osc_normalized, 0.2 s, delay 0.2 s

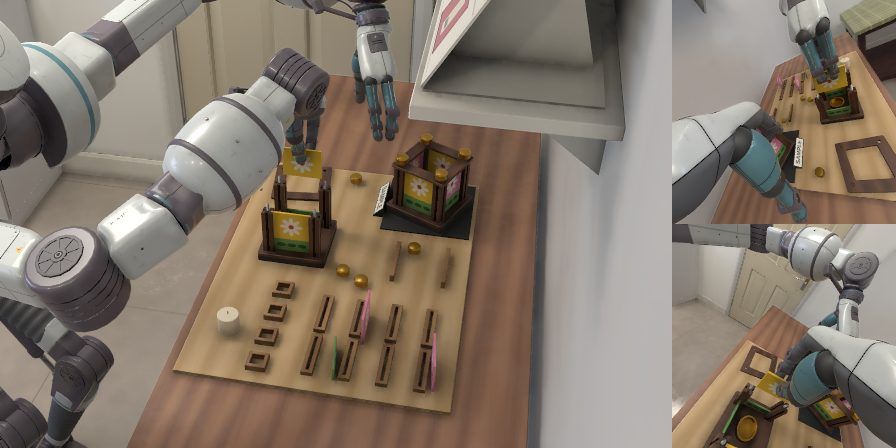R 620 307 189, -3 4 -100, -30 95 5, 0, tips 21 49 153, 33 68 155, 9 68 154. L 652 514 167, 0 -2 -100, -72 70 -1, 119, tips 21 14 152, 30 -130 154, 6 -130 154. Base. Camera 1351 -858 1114, -39 68 -62, 87 49 0

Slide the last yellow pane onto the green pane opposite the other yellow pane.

[0.013, -0.001, -0.042, -0.009, 0.057, 0.007, 1.00, 0.000, 0.000, 0.000, 0.000, 0.000, 0.000, 0.000, 0.000, 0.000, 0.000, 0.000, 0.000, 0.000, 0.000, 0.000, -1.00, 0.000, 0.000, 0.000, 0.000, 0.000, 0.000, 0.000, 0.000, 0.000, 0.000, 0.000, 0.000]
